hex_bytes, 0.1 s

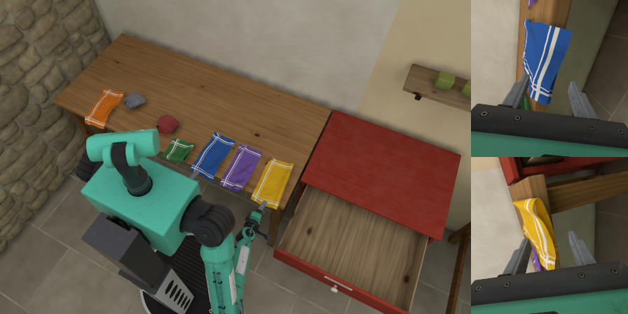R 80 1586 668, 43 38 82, -17 93 -33, 59. L -259 1588 847, 44 31 84, -13 95 -28, 61. Base. Camera 2385, -3 85 52, 100 4 0

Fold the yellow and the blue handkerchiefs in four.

8047E283F8008008007628197F18438008008006A3800800800
